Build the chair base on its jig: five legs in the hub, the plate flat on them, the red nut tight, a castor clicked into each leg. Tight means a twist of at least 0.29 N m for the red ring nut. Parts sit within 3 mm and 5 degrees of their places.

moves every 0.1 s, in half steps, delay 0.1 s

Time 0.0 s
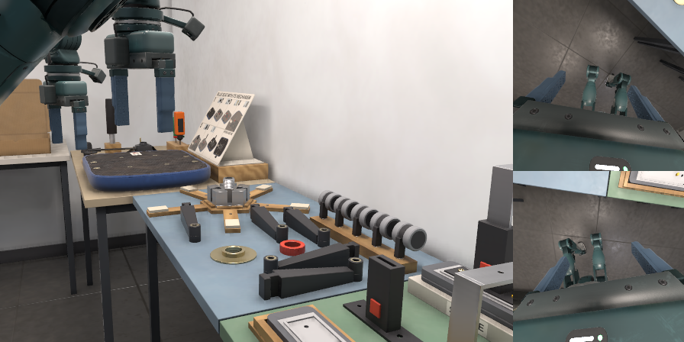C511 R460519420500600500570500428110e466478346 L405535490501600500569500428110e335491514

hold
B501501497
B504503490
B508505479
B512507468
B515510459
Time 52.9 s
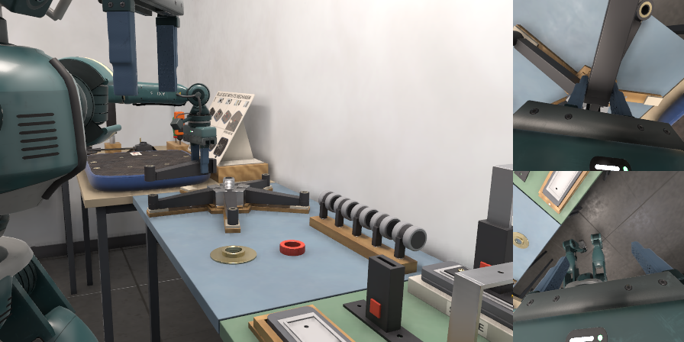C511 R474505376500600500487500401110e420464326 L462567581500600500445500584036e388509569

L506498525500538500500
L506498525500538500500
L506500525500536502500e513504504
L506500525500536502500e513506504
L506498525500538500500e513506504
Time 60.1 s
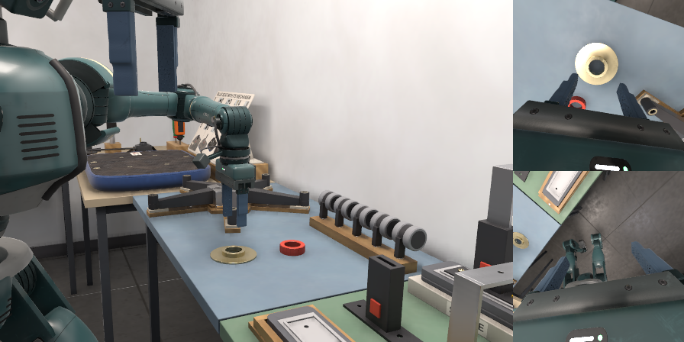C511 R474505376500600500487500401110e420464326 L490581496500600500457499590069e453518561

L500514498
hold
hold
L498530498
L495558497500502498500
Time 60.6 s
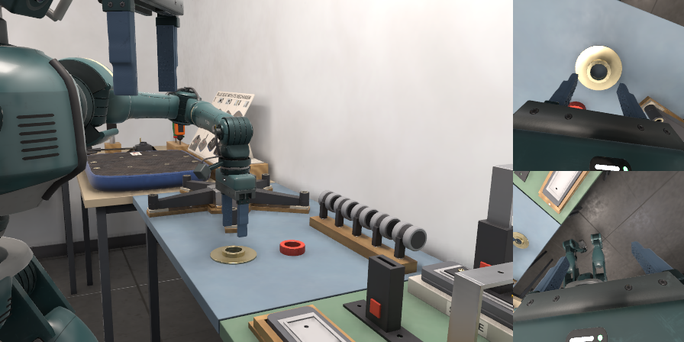C511 R474505376500600500487500401110e420464326 L490585496500600500456500590069e454520561

L498562498
L500548500
L500528500
hold
hold
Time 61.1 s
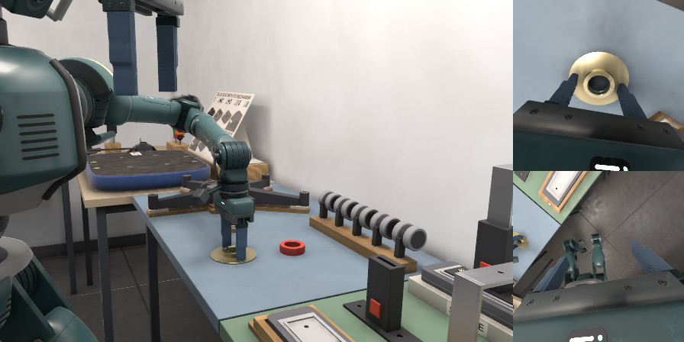C511 R474505376500600500487500401110e420464326 L490596495500600500457500590069e454523560

L500498500500500500460
L500500500500500500460
L500500500500500500460
L500500500500500500460
L500500500500500500460
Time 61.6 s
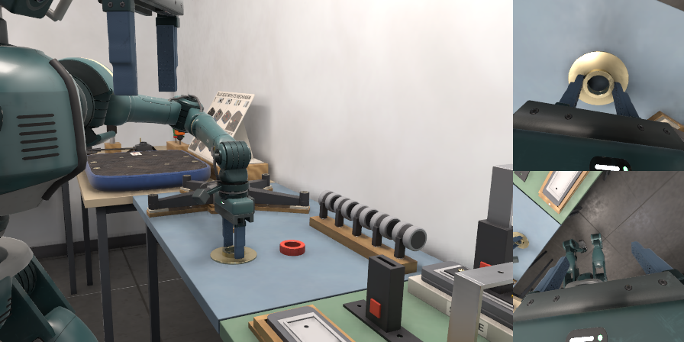C511 R474505376500600500487500401110e420464326 L490596495500600500457500590051e454523560

L500500500500500500490
L500494500500500500490
L500472500500500500490
L500446500
L500434500
L500438500
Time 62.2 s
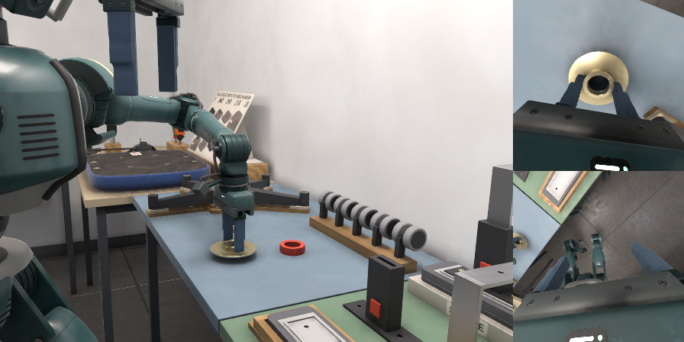C511 R474505376500600500487500401110e420464326 L490588496500600500457500590051e453521561

L500462500
hold
hold
hold
L499466506e495480505
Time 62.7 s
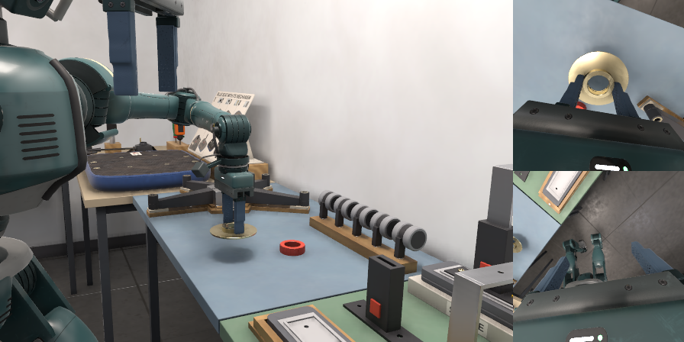C511 R474505376500600500487500401110e420464326 L490582496500600500457500590051e453519561

L499434518
L496428549
L492446578
L491466599
L490486605
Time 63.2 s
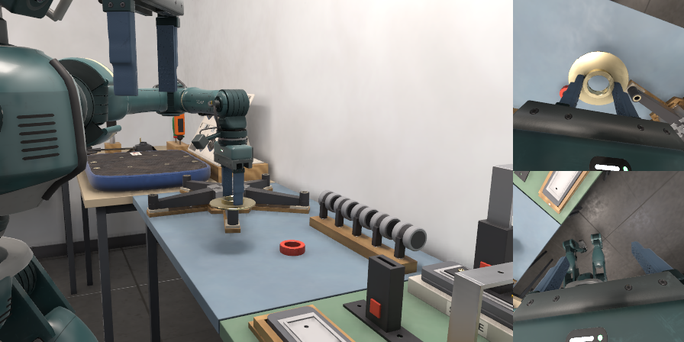C511 R474505376500600500487500401110e420464326 L488567511501600499457501590051e439514568

L490496607
L490498607
L490498607
L490498607
L490498607502500502500
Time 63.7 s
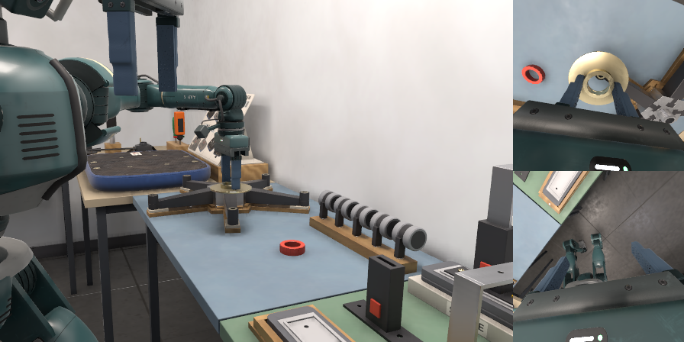C511 R474505376500600500487500401110e420464326 L486567540501600499457501590051e417511573

L490498607e456498503
L490498607e462500500
L490498605e472502500
L490498605
L490498605500498500500
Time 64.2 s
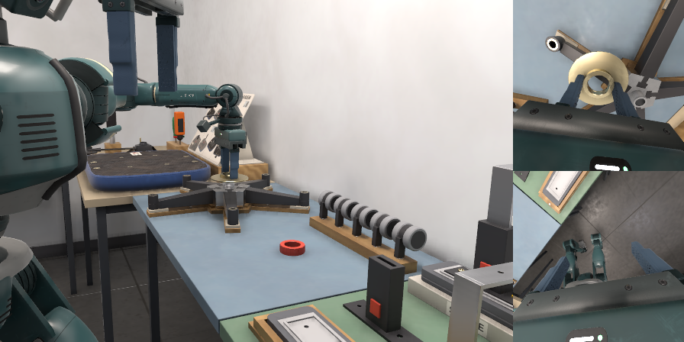C511 R474505376500600500487500401110e420464326 L483567570500600500457500590051e408511573

L492498606
L492502603
L495514582
L497526557
L498520529
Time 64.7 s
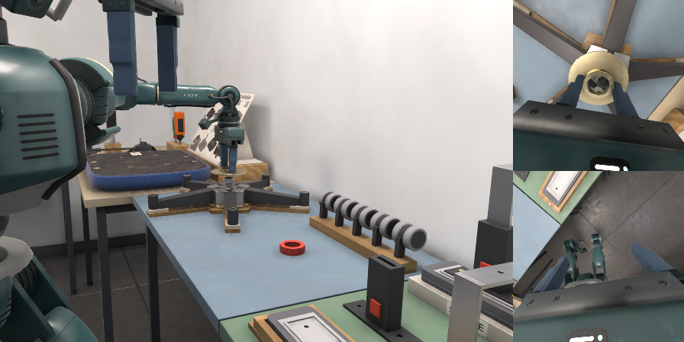C511 R474505376500600500487500401110e420464326 L481570594500600500456500590051e409511573

hold
hold
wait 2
L500498500
L502500500
L504504497
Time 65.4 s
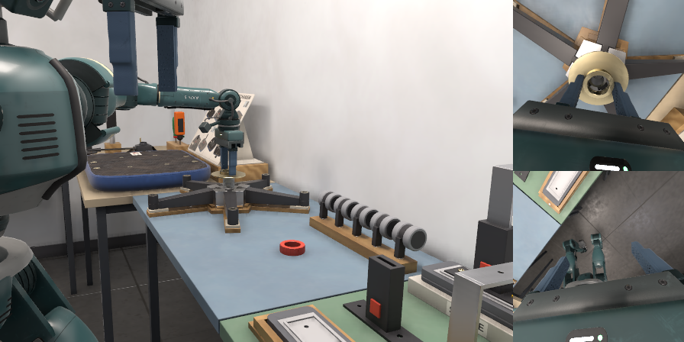C511 R474505376500600500487500401110e420464326 L481571595500600500456500590051e409511573

L502508498500502498500
L502512500
L500518500
L500524500
L500526500e502508502
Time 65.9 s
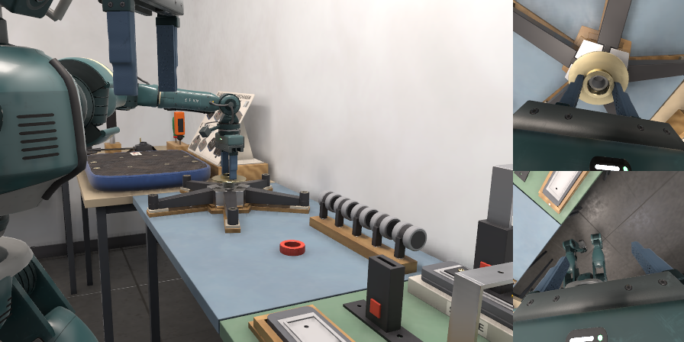C511 R474505376500600500487500401110e420464326 L481576595501600500457500590051e410511573

L500524500
L500518500
L500510500
hold
L500500500
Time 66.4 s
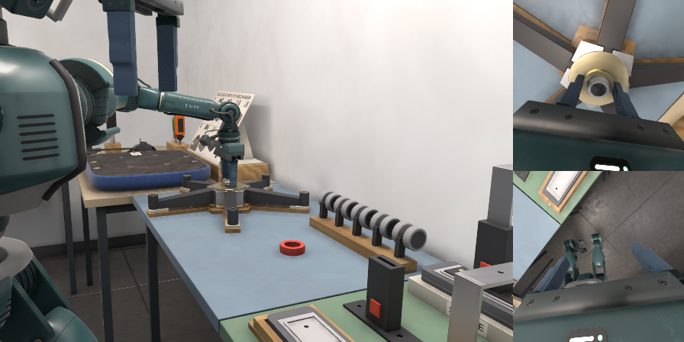C511 R474505376500600500487500401110e420464326 L481580595501600500457500590051e410512573

hold
hold
L500502500498500500519
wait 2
L500500498
L501482496500498502500
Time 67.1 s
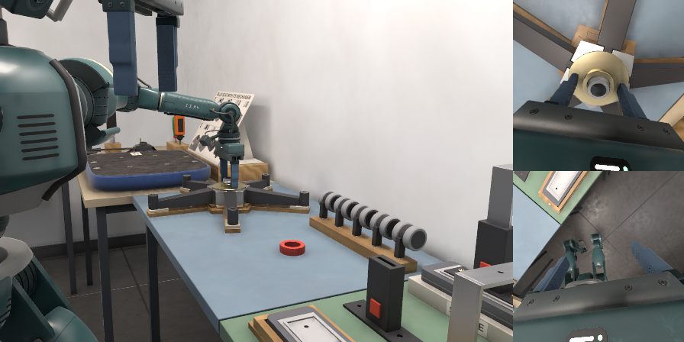C511 R474505376500600500487500401110e420464326 L481581595501600500457501590070e410512573

L505452491
L514438472500492500500
L525444443502480500500
L536462421502472500500
L542482408500470500500
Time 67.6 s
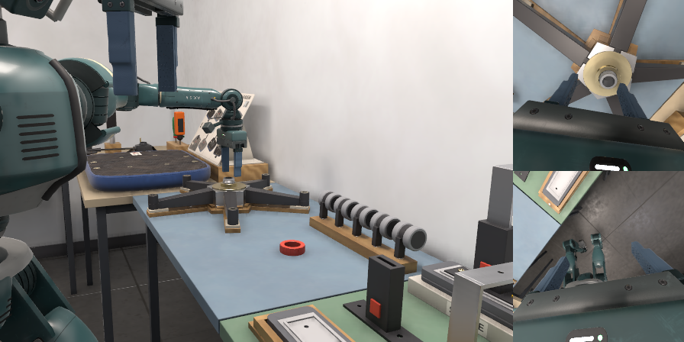C511 R474505376500600500487500401110e420464326 L485569586501600501448500585070e412511573

L542496406498470500503
L542500406498470500500
L544500404500468500500
L544500406500468500500
L544502404500468500500
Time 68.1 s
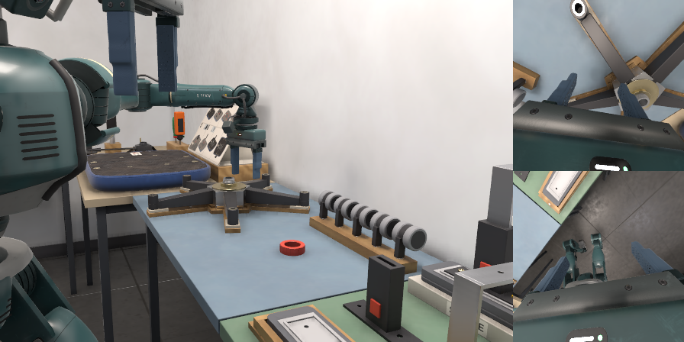C511 R474505376500600500487500401110e420464326 L497567560500600500425500567073e424512572

L544502406500468500500
L544500406498468500500
L544500404498468500500e574502478
L544500404500468500500e575498474
L544500406500470500500
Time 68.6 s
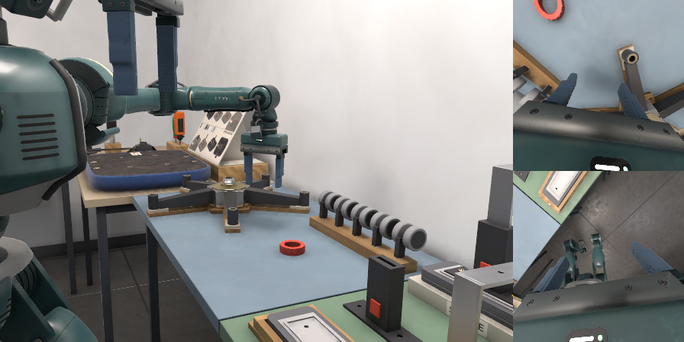C511 R474504376500600500487500401110e420464326 L509567534500600500409500542073e444514566

L544504406500470500500
L542510406500468500500
L540524409498470500500
L538544417498472500500
L527562439500480500500
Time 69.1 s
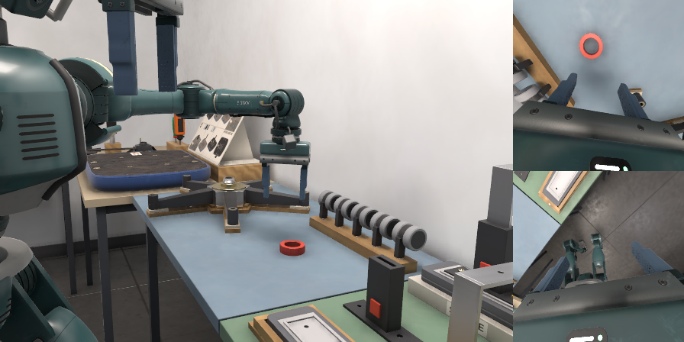C511 R474505376500600500487500401110e420464326 L521571509500600500401500515073e463517554

L515570467500490498500
L506554489500496498500
L502526498
hold
hold
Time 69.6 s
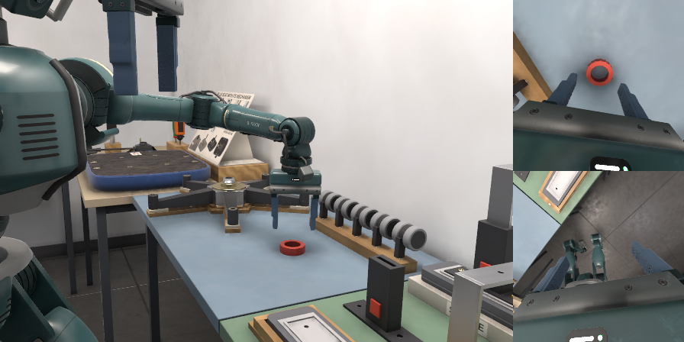C511 R474505376500600500487500401110e420464326 L524583502500600500400500507073e466521550

hold
hold
L498530502
L496558503
L496560501e501514496
L498544498498498500500
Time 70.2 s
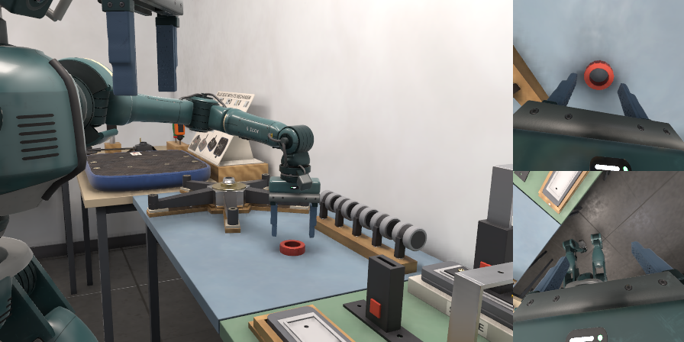C511 R474505376500600500487500401110e420464326 L523591503500600500400500508073e466524550

L500524500
L500510500500500500500
hold
L500498500500500500460
L500498500500500500460
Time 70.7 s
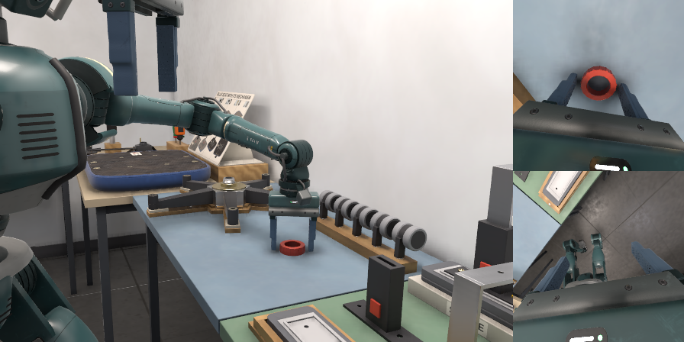C511 R474505376500600500487500401110e420464326 L523596503500600500400500507073e466525550

L500500500500500500460
L500500500500500500460
L500500500500500500460
L500500500500500500490
L500496500500500500490
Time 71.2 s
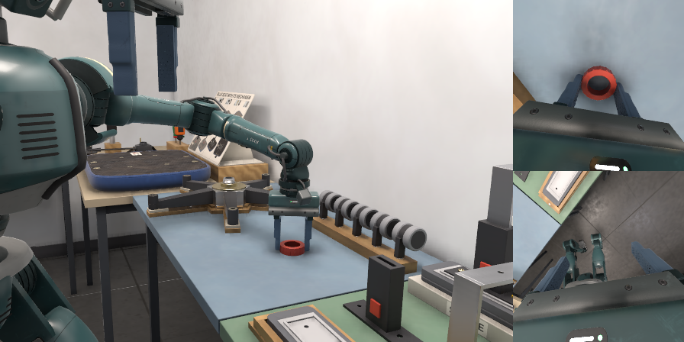C511 R474505376500600500487500401110e420464326 L523596503500600500400500507054e466525550

L500472500500500500490
L502446500
L500436500
L500442500
L500464502
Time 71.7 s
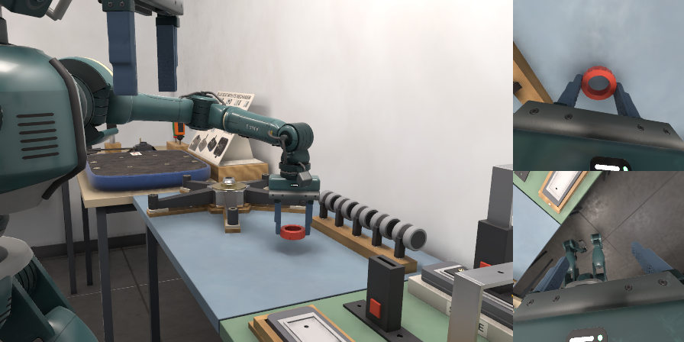C511 R474505376500600500487500401110e420464326 L523583503500600500400500507054e466521551

hold
hold
hold
L497468507500498500500
L491434520500494500500
L479428546500486500500
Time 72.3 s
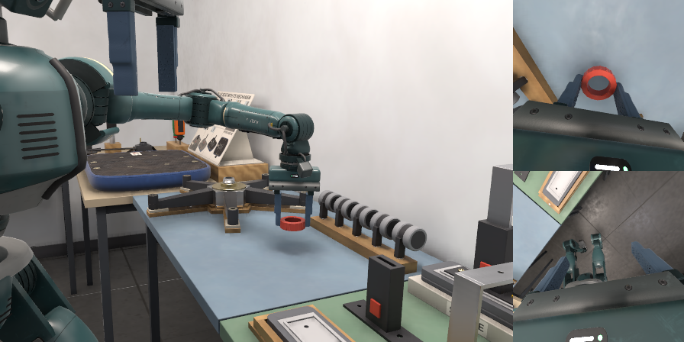C511 R474505376500600500487500401110e420464326 L523577504500600500400500506054e464518553

L467446572500478500500
L460468591502472500500
L457488598502468500500
L453498601500466502500
L453500601500468502500
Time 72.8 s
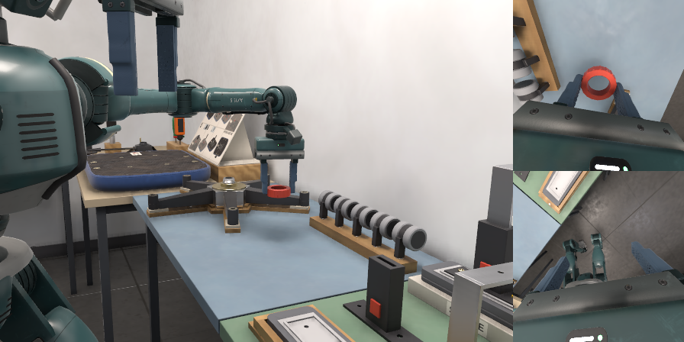C511 R474505376500600500487500401110e420464326 L513567526500600500402500481054e446514565

L455500600500468500500
L455500600500468500500
L455498600502468500500
L455498598502468502500
L457500598500468502500
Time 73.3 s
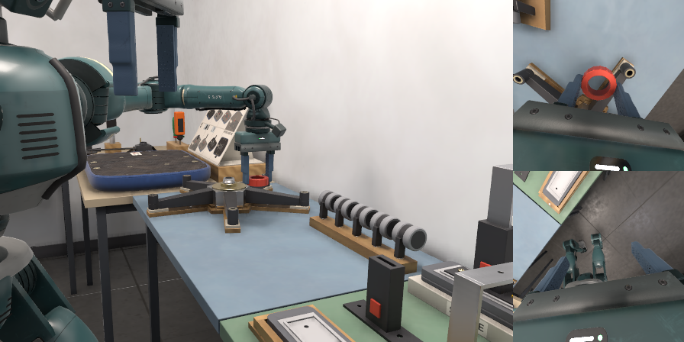C511 R474505376500600500487500401110e420464326 L500567553500600500412500453054e426512572

L455500600500468500500e443498509
L455500598502468500500e448500506
L455500598502468500500e456500505
L457500598500468500500e464498502
L456504596500468500500
